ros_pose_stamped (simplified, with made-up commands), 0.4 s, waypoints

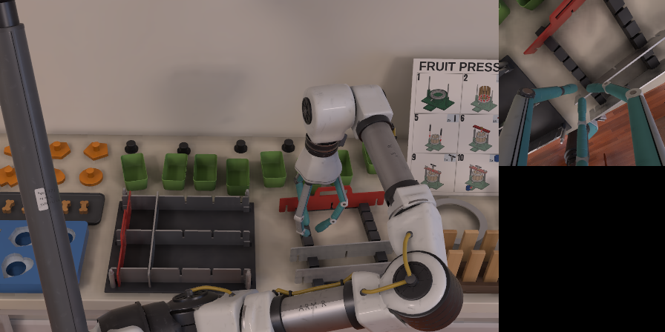R 327 -493 922, 0 2 -100, -99 -12 0, 18, tips 0 -15 199, 13 8 199, -14 8 199. Base. Camera -563 -7 1980, 69 -27 -67, -34 -94 3
pose: {position: {x: 0.3270, y: -0.4930, z: 0.9223}, orientation: {x: -0.748, y: 0.664, z: 0.007, w: 0.004}}
gripper: {position: 0.0184}
thumb: {thumb_x: 0.0000, thumb_y: -0.0153, thumb_z: 0.1994}
index: {index_x: 0.0133, index_y: 0.0082, index_z: 0.1993}
middle: {middle_x: -0.0135, middle_y: 0.0083, middle_z: 0.1991}
base: {forward: 0.0000, left: 0.0000, turn_left: 0.000}

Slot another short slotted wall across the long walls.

pose: {position: {x: 0.2807, y: -0.5806, z: 0.9171}, orientation: {x: -0.629, y: 0.777, z: 0.002, w: -0.001}}
gripper: {position: 0.0191}
thumb: {thumb_x: 0.0000, thumb_y: -0.0151, thumb_z: 0.1992}
index: {index_x: 0.0134, index_y: 0.0082, index_z: 0.1992}
middle: {middle_x: -0.0130, middle_y: 0.0082, middle_z: 0.1993}
base: {forward: 0.0000, left: -0.0001, turn_left: 0.000}
